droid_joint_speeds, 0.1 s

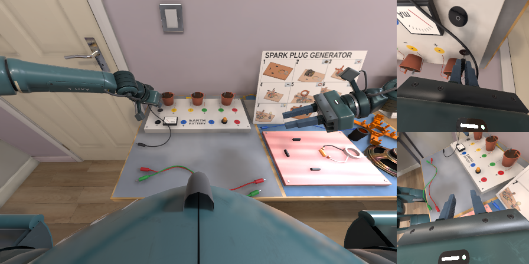R joints 114 89 -117 111 -40 58 -70, 405 -277 159, 21 80 -56, 97 -26 0, 36. L joints 108 41 -125 97 -112 39 -123, 601 188 70, 58 -16 -80, 25 97 -1, 10. Torso joints 315. Base. Head 0 49. Camera 108 0 440, 66 0 -75, 0 -100 0

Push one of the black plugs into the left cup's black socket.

[0.00, 0.00, 0.00, 0.00, 0.00, 0.00, 0.00, 0.68, -0.05, -0.01, -0.01, -0.01, -0.08, -0.02, 0.06, 1.00, 0.000, 0.000, 0.000, 0.00, 0.00, 0.00]
